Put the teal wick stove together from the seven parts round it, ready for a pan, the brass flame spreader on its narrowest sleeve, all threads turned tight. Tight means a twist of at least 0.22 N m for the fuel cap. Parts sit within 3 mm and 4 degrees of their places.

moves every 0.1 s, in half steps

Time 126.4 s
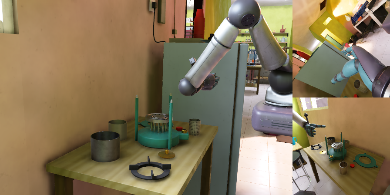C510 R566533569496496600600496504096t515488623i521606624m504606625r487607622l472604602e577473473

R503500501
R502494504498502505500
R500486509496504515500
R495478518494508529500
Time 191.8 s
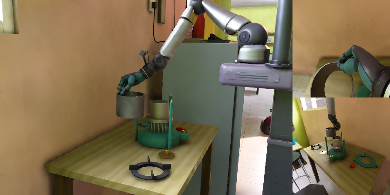C510 R470552555460573444419502559000t515541624i521551625m505551624r487548621l472549610e565446588

R573422574497494499500
R575424573496494500500
R576428577496494500500
R579434578497492499500
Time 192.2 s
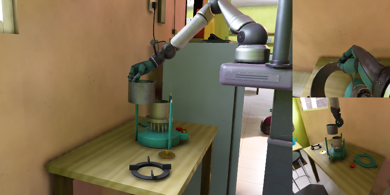C510 R482539567463572441417503556000t515541624i521551625m505551624r487548621l472549610e590445598

R580444584498492501500
R580454584498494501500
R575476579498496501500e643598525
R567498568497496499500e611594516
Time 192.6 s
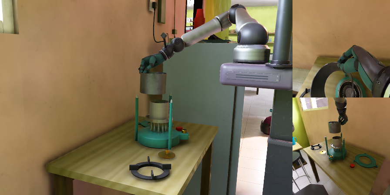C510 R495531581465571440415503553000t515541624i521551625m505551624r487548621l472549610e618457604

R552526548497496499500e572586512
R533542533497496499500
R518544516
R509536505
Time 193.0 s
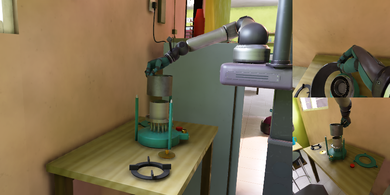C510 R502537588466571438414504551000t515541624i521551625m505551624r487548621l472549610e628471606

R504522500
R502512499
Ri497472484m500493496r502494497
R501500497
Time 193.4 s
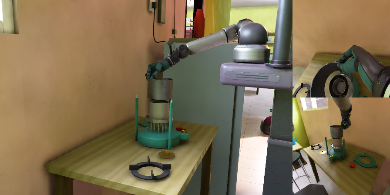C510 R503540589466571438414504551000t515541624i521551625m505551624r487548621l472549610e628473607

hold
hold
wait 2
R500498496
hold
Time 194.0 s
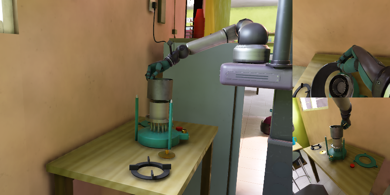C510 R503540588466571438414504551000t515541624i521551625m504551624r488548621l472549610e628473607

hold
hold
hold
R500508496501500497500
R500520496502500495500
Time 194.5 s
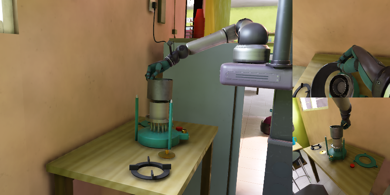C510 R502541588467571438414505551000t515541624i521551625m504551624r488548621l472549610e627472607

R500536496
R501548497
R501558497
R501564497i497471483m500493497
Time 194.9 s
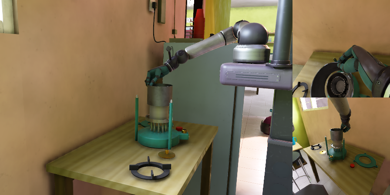C510 R502549588468572438414506551000t515541624i521551625m504551624r488548621l472549610e624475608

R501566497
R502564499
R502552499
R502536499
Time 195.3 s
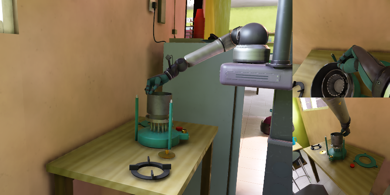C510 R502560588468572438414506551000t515541624i521551625m504551624r488548621l472549610e623482609

R501520497
R501510497
R501504497
hold
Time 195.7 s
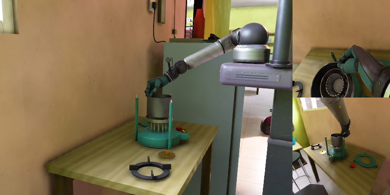C510 R502562588468572439414506551000t515541624i521551625m504551624r488548621l472549610e622484609

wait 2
R502506499
R504516498
R504522498
R502520499
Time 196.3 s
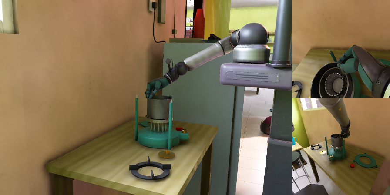C510 R502564588468572438414506551000t515541624i521551625m504551624r488548621l472549610e622486609

R502514499
R501512497
R501508497
hold
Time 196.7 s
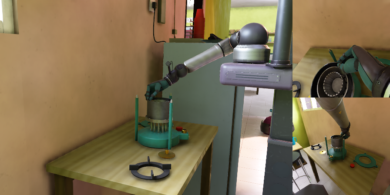C510 R502567588468572439414506551000t515541624i521551625m504551624r488548621l472549610e622489610

R502502499
Rt505539476i497470482m501494497
hold
hold
R501496497
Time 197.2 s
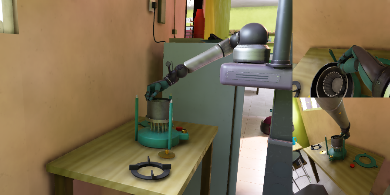C510 R502567588468572439414506551000t515541624i521550625m504551624r488548621l472549610e622489610

R501494497
Re503502501
R501494497
hold
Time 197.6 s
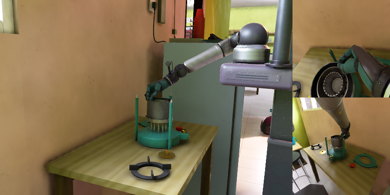C510 R502567588468572439414506551000t515541624i521550625m504551624r488548621l472549610e622489610

hold
hold
Rt500520491i499487494m500509502r499509502l499506500
Rt495498500i499509502m500510500r500510501l499508500
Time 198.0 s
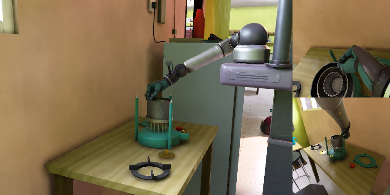C510 R502566588468572439414506551000t515541624i522551625m504553625r488550622l472550609e622489610

Rt495497499i497509501m501510499r501509500l500508500
Rt495495500i497509501m500511500r500511501l500509500
Rt498495500i497509500m500508502r499508502l501510500
Rt499496501i501506500m499504502r498505502l501511500
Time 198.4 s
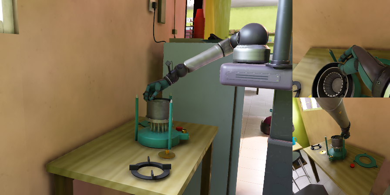C510 R502566588468572438414506551010t512539623i519561627m504567625r487563623l472562609e622489609

Rt501499500i502503500l500508500
Rt503504499i502500500m500499500r500499500
Rt504508498i501499500r500499500
Rt505512497
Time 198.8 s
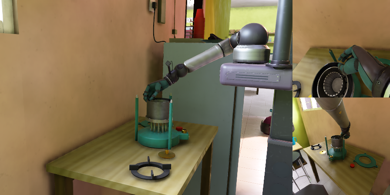C510 R503566588468572438414506551010t514541622i521564627m504567626r486564624l472570609e622489609

Rt505514495
Rt504512495
Rt502506497
Rt500500499i500498500
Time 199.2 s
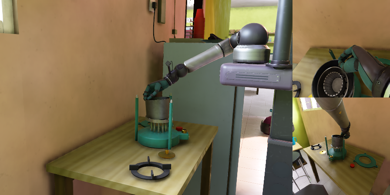C510 R502566588468572438414506551000t518551619i521565627m504567626r486564624l472570609e622489610

R501490497t498493501i500497500
R501478497t496488503i500495500
R501464497t495486503i500497500
R502454499t496489502i500501500
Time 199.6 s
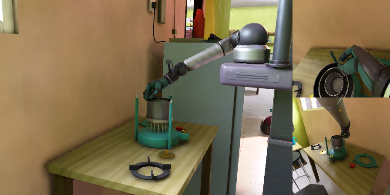C510 R502564588468572438414506551010t514539622i521561627m504567626r486564624l472570609e622487609

R501454497t497496502i500503500r500501499
R501460497t498502502i500506500r501503498
R501474497t499505501
Ri500504499m500500499r501503499
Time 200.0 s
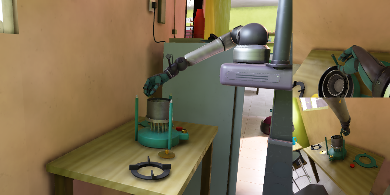C510 R502557588468572438414506551015t511536624i521566627m504567626r487566623l472570609e623481609

R502494499
Rr500501499
Ri500500499m500501500
R501498497
hold
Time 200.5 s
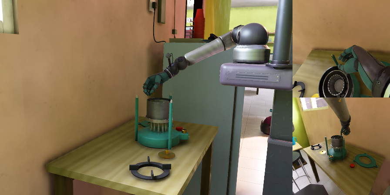C510 R502556588468572438414506551014t511538624i521567625m504567625r487567621l472570609e623481609

Rt499495501i499506501m500496498
Rt500480503i498518503m500484486r501488493l502494498
Rt503464502i496530501m501477468r502477477l505477488
Rt505461499i495530497m502482457r502474457l507469469
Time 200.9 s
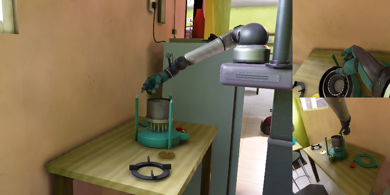C510 R502556588468572438414506551041t512513627i518592628m505547601r487548606l475554602e623481609

Rt504469497i496519496m502493466r503486454l505476459
Rt502481496i498509497m501499483r501496471l502492464
Rm500500494r500501488l500501481
Rl500501495
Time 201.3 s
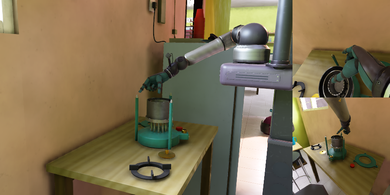C510 R502556588468572438414506551071t515488623i516604624m506543575r490540567l479539561e623481609

Rr500500498l500500498
Rm500500499l500500499
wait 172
R501482497t499516501i499490501
R503464496t499517501i499488501
R501446493502502499500t500515501i500487501
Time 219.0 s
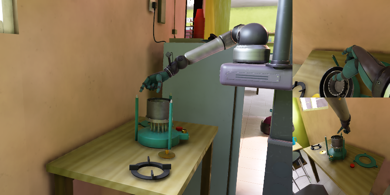C510 R502554588468572439414506551054t515500624i515595626m506543574r490540566l479539560e623479609

R501434488502506499500t500512500i500489500
R500414478504512498500t500514500i500489500
R500402462503518496500t500513500i500490500
R499404443505522496500t500511500i500489500
